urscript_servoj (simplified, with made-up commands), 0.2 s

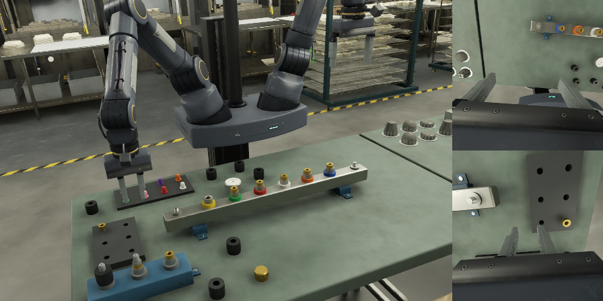R joints 33 34 0 89 -22 48 -20, 438 -476 933, 0 0 -100, -1 -100 0, 33. L joints -12 7 4 97 -20 82 19, 395 207 1186, 0 0 -100, 0 -100 0, 110. Torso joints 585. Base. Camera 1341 -522 1437, -86 29 -41, 35 93 -7
right: servoj([0.5806, 0.5913, -0.0082, 1.5448, -0.3863, 0.8456, -0.3450])
right: rq_move(179)
left: servoj([-0.2014, 0.1245, 0.0638, 1.6943, -0.3481, 1.4278, 0.3334])
left: rq_move(0)
set_torso([0.585])
set_base([0.000, 0.000, 0.0000])

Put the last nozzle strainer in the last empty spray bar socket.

right: servoj([0.6861, 0.6349, -0.0014, 1.4491, -0.3602, 0.8623, -0.4710])
set_base([0.000, 0.000, 0.0001])
